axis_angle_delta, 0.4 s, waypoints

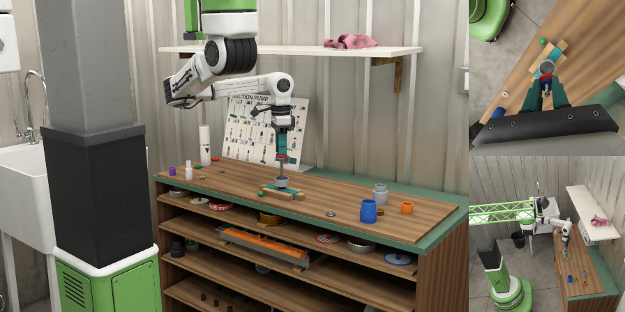R 690 116 176, 0 -1 -100, 64 77 0, 23. Base. Camera -636 -907 607, 70 66 -26, 68 -74 -3

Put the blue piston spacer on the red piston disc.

position: 0.0 0.0 -0.1; gripper: 5.2
base: 0.0 0.0 0.0
